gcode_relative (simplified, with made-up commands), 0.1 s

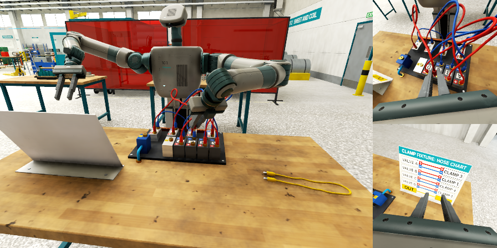R 515 -429 1129, 73 16 -67, 21 -98 0, 40. L 541 159 1038, -57 -34 -75, -46 89 -5, 13. Base. Camera 1287 225 1327, -93 -13 -36, -14 99 0

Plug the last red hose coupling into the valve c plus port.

T2 G91 G1 X-0.9 Y-0.2 Z-13.3 A0.4 B0.6 C0.1 S0.1
